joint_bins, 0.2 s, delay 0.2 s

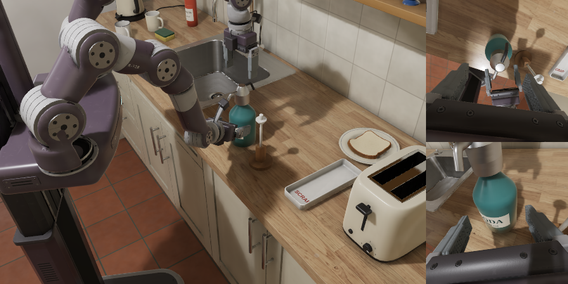R joints -32 45 65 57 154 52 6, 469 153 108, 52 72 -46, 81 -59 0, 94. L joints 4 32 16 85 2 48 -151, 508 217 277, -1 -2 -100, 57 -82 1, 94. Torso joints 931. Base. Camera 342 -906 907, 4 78 -63, 99 -11 -6

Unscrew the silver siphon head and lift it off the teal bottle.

128 128 128 128 128 128 128 255 128 128 128 128 128 127 126 255 128 128 128 128
